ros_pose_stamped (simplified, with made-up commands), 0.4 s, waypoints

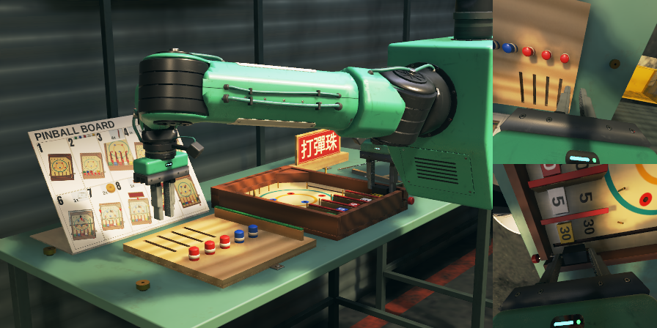R 392 -247 35, -1 0 -100, 100 -1 -1, 55. L 527 398 97, 0 0 -100, 2 100 0, 18. Base. Camera -506 1270 519, 66 -72 -23, -74 -67 -2
right_pose: {position: {x: 0.3917, y: -0.2466, z: 0.0351}, orientation: {x: -0.712, y: -0.702, z: 0.002, w: 0.003}}
right_gripper: {position: 0.0550}
left_pose: {position: {x: 0.5271, y: 0.3981, z: 0.0971}, orientation: {x: -0.008, y: -1.000, z: 0.000, w: 0.000}}
left_gripper: {position: 0.0181}
base: {forward: 0.0000, left: 0.0000, turn_left: 0.000}

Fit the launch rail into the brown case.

right_pose: {position: {x: 0.3994, y: -0.2228, z: 0.0729}, orientation: {x: -0.678, y: -0.735, z: 0.001, w: 0.002}}
left_pose: {position: {x: 0.5271, y: 0.3979, z: 0.0973}, orientation: {x: -0.008, y: -1.000, z: 0.000, w: 0.000}}
